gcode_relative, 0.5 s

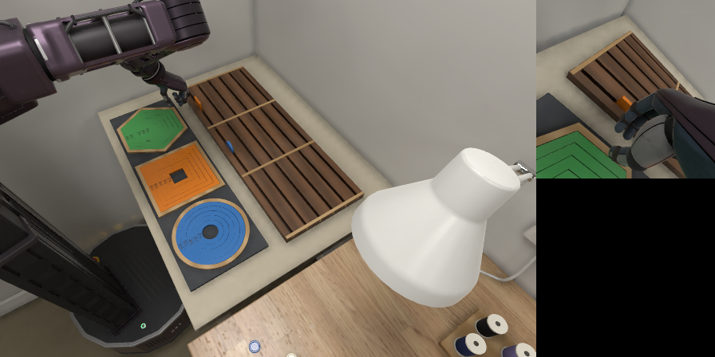R 420 -5 930, -16 3 -99, 96 -23 -17, 15, tips 13 25 104, 20 53 105, 5 53 105, -8 34 56, -18 33 50. Base. Camera 78 -711 1567, 42 40 -82, 68 -73 -1

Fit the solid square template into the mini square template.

G91 G1 X58.1 Y-10.5 Z6.0 A-1.5 B-7.8 C-1.0 S15.5
